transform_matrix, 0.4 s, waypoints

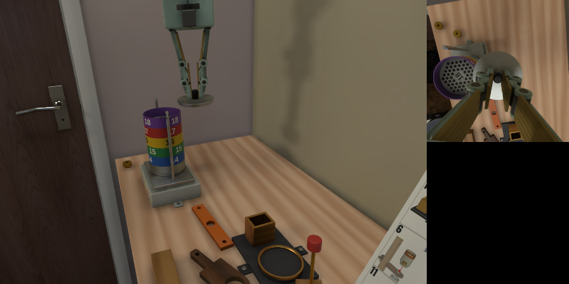R 639 746 1089, 5 9 -99, 96 -29 2, 16. Camera 408 -43 1273, 31 87 -39, 94 -35 -3
matrix: 0.286 0.957 0.046 0.639 0.953 -0.289 0.093 0.746 0.103 0.017 -0.995 1.089; gripper: 0.016

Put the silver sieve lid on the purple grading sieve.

matrix: 0.296 0.955 0.023 0.554 0.951 -0.297 0.085 0.750 0.088 -0.003 -0.996 1.096; gripper: 0.012
